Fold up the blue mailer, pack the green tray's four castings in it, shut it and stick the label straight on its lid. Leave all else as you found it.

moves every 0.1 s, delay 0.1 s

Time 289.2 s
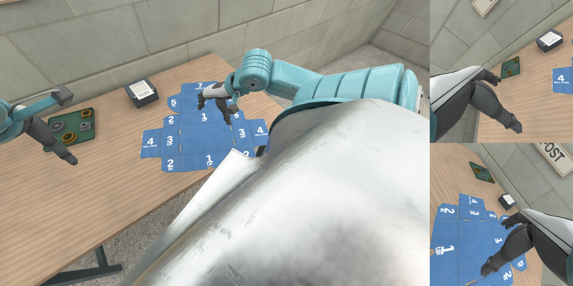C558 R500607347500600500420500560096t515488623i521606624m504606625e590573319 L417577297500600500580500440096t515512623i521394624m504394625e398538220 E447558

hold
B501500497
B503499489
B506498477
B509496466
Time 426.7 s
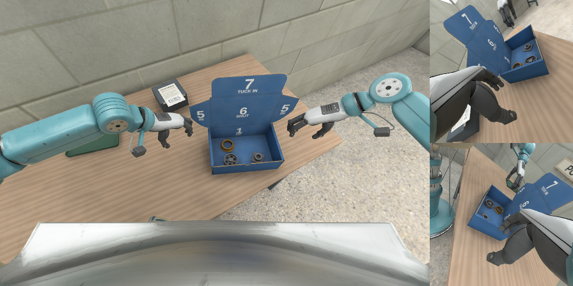C560 R574618326497600500402497517060t515510624i521584626m504585625e622572258 L465620325502600501422503437065t515493624i521413625m504413625e385570270 E500560

L450505526500491500500
L450505527500491500500
L450505527500491501500
L451504526501491501500
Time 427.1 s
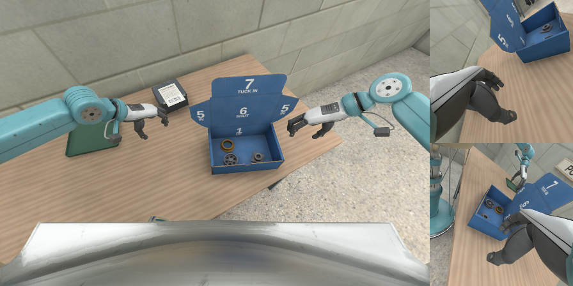C560 R574618326497600500402497517060t515510624i521584626m504585625e622572258 L444623336502600501431502427065t515493624i521413625m504413625e379564265 E500560

L451504526501491500500
L450505526500491500500
L450505527500491500500
L450505527500491501500
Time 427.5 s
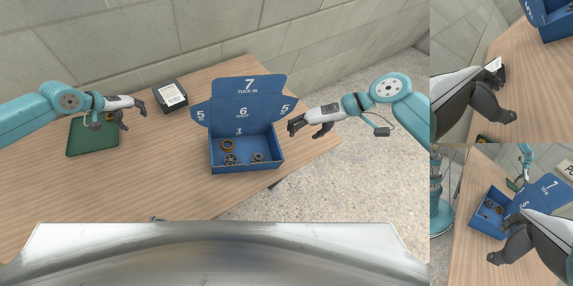C560 R574618326498600500402497517060t515510624i521584626m504585625e622572258 L425624346502600502440503420065t515493624i521413625m504413625e377562263 E500560

L451505526500491501500e503498508
L451505526500491500500
L451504526501491500500
L453504525501491501500
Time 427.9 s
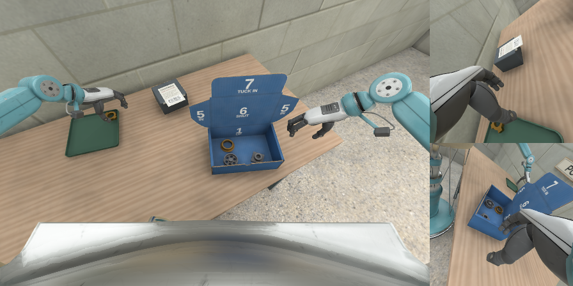C560 R574618326498600500402498517060t515510624i521584626m504585625e622572258 L404626357502600502451503413065t515493624i521413625m504413625e379562267 E500560

L461504521500492501500
L472503515500495501500
L483502509500497501500
L492501504
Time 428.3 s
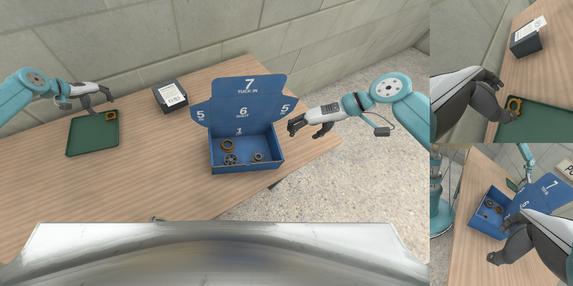C560 R574618326498600500402498517060t515510624i521584626m504585625e622572258 L390628364501600502459503409065t515493624i521413625m504413625e384564273 E500560

L497500501
L499500500
hold
hold
L499512500
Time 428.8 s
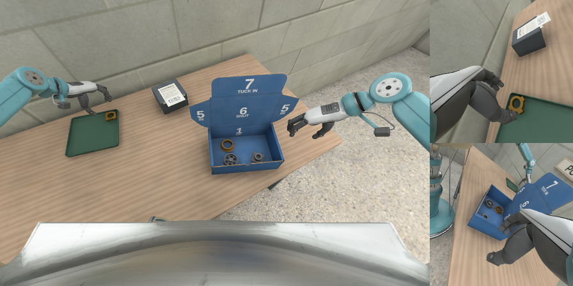C560 R574618326498600500402498517060t515510624i521584626m504585625e622572258 L388628365501600502460502408065t515493624i521413625m504413625e385564274 E500560

L499523499
L499526499
L499523500
L499519500
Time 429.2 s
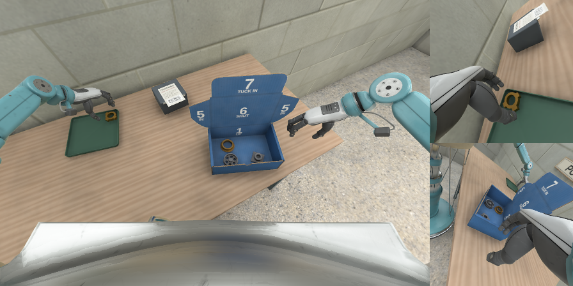C560 R574618326498600500402498517060t515510624i521584626m504585625e622572258 L387637365501600502460502408065t515493624i521413625m504413625e389568276 E500560

L500514500
L499508498
L497503494500499500500
L496500491
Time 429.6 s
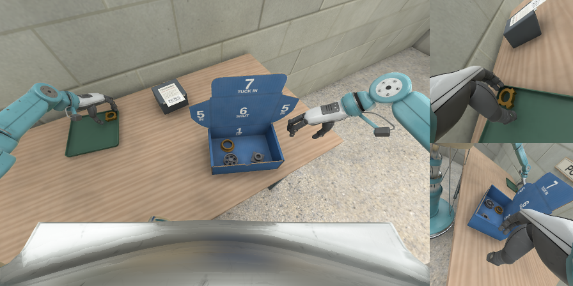C560 R574618326498600500402497517060t515510624i521584626m504585625e622572258 L387641364501600502460502408065t515493624i521413625m504413625e390570276 E500560

L495500490
L496500491
L497500492
L499499497
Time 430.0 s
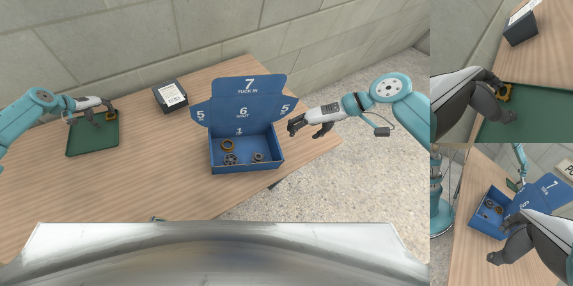C560 R574618326497600500402497517060t515510624i521584626m504585625e622572258 L386641360501600502461502408065t515493624i521413625m504413625e387570273 E500560

L500500501
L502501504
L502502504
L501504503
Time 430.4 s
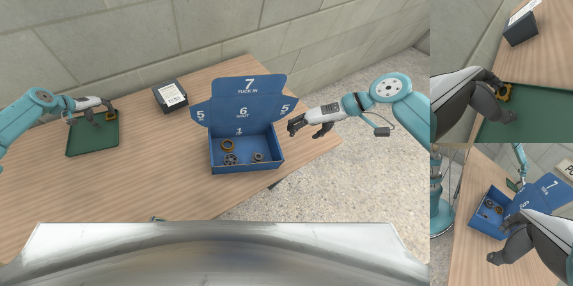C560 R574618326498600500402498517060t515510624i521584626m504585625e622572258 L386641361501600502461502408065t515493624i521413625m504413625e387570273 E500560

L501506502
L501507500
L500508499m500499501
L500508499
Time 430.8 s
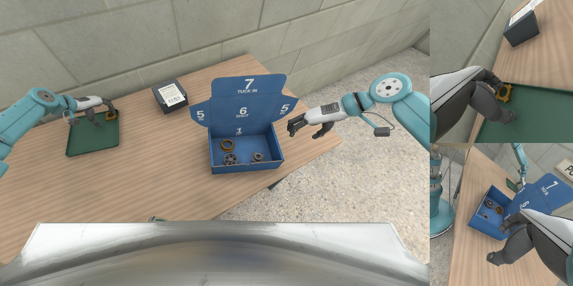C560 R574618326497600500402497517060t515510624i521584626m504585625e622572258 L386642362501600504461504408064t515493624i521414625m504414624e388571274 E500560

hold
hold
L500503499i499498500m500497501
L501499499
L502497502m500497501
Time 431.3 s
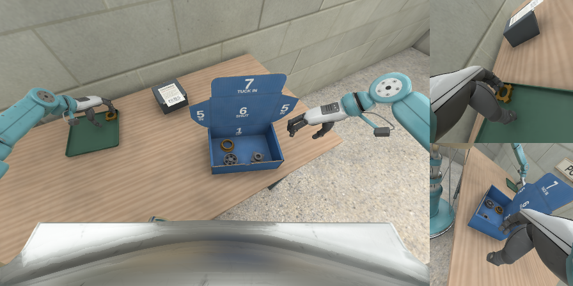C560 R574618326497600500402497517060t515510624i521584626m504585625e622572258 L386642362501600504461504408064t515493624i521414625m504414625e388571274 E500560

L503497505m500498501
L503498506i501500500
L502501505m500501500
L501504503
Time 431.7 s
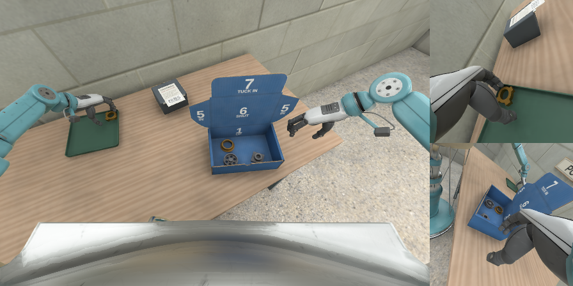C560 R574618326497600500402497517060t515510624i521584626m504585625e622572258 L387641363501600502461503408066t515493624i521413625m504412626e389570275 E500560

L500505501
L499503499
L498502497
L497502494
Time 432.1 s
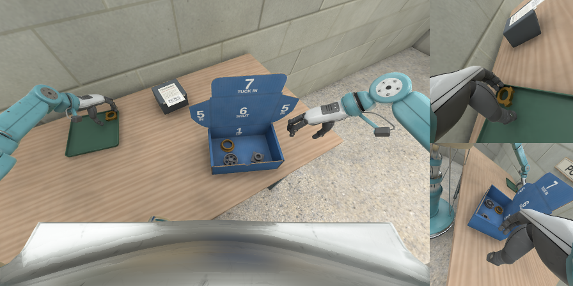C560 R574618326498600500402497517060t515510624i521584626m504585625e622572258 L387642364501600503461503408065t515493624i521412625m504413626e390571276 E500560

L496501491i499502500
L496501490e490497491
L496501492m500501499
Li500502500
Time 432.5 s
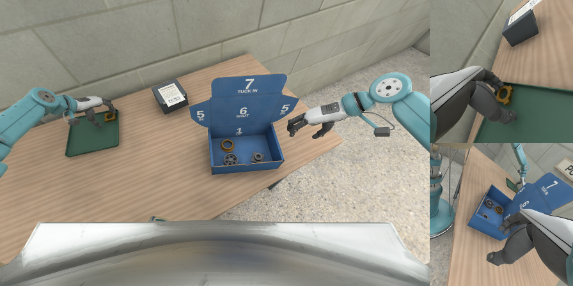C560 R574618326497600500402497517060t515510624i521584626m504585625e622572258 L386642361501600503461503408066t515493624i521412625m504412626e388570273 E500560

L500501500
L501502503m500501500
L502503503
L501503502i500501501
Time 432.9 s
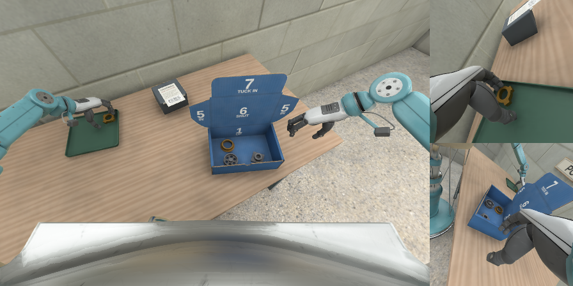C560 R574618326498600500402497517060t515510624i521584626m504585625e622572258 L386643361501600502461503408064t515493624i521414625m504413625e388570274 E500560

L500503501
L500502501
Li500500499
Li500499499
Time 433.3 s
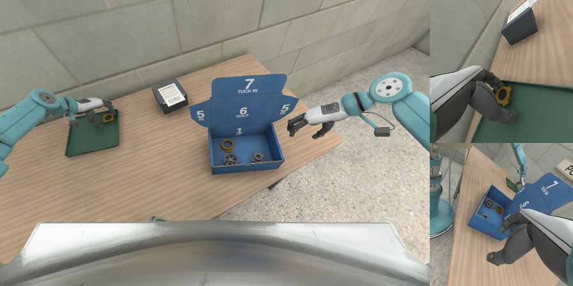C560 R574618326498600500402498517060t515510624i521584626m504585625e622572258 L386644361501600502460502408064t515493624i521414626m504414625e389571274 E500560

hold
Lt500496500i500503500m500503500
Lt500494500i500506500m500505500
Lt500494500
Lt500495500i500505500m500505500
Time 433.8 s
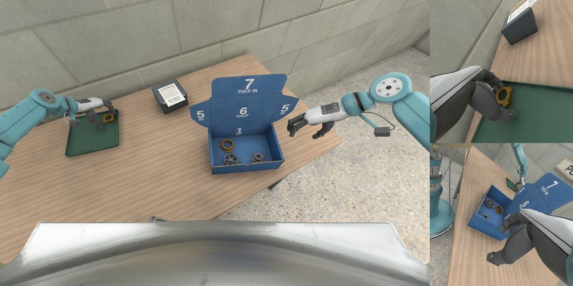C560 R574618326498600500402498517060t515510624i521584626m504585625e622572258 L386644361501600502461502408059t515490624i521416625m504416625e389571274 E500560

Lt500495500i500505500m500505500
Li500505500
Lt500496500i500505500m500504500
Lt500496500i500501500m500504500
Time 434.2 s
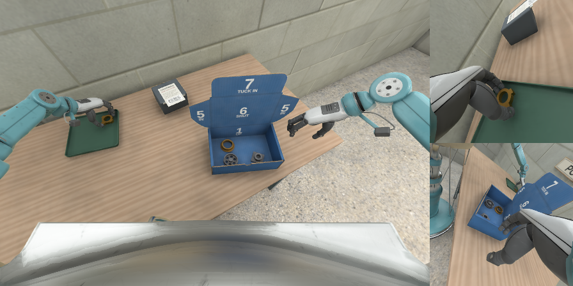C560 R574618326498600500402498517060t515510624i521584626m504585625e622572258 L386644361501600502461502408047t515484624i521423625m504422625e389571274 E500560

Lt500501500i500499500m500504500
Lt500489499i500507499m500503499
Lt501477495i500515497m500506498
Lt503467491i500521495m500509497
Lm501510497
Lt503468491i499522495m501512497
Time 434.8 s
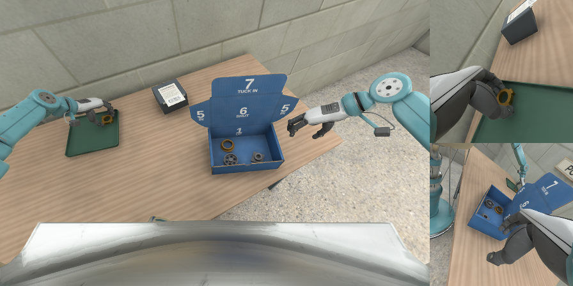C560 R574618326498600500402498517060t515510624i521584626m504585625e622572258 L386644361501600502461502408042t515481624i522425625m504424625e389571274 E500560

hold
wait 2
L500499500
L500496500
L500486500
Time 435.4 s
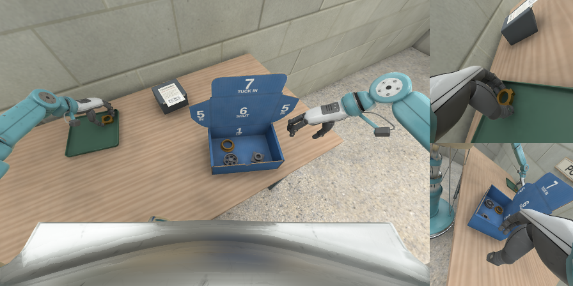C560 R574618326498600500402498517060t515510624i521584626m504585625e622572258 L386643361501600502461502408042t515482624i522425625m504424625e389571274 E500560

L501474500
L506465497
L513462493500501500500
L527470487500505500500
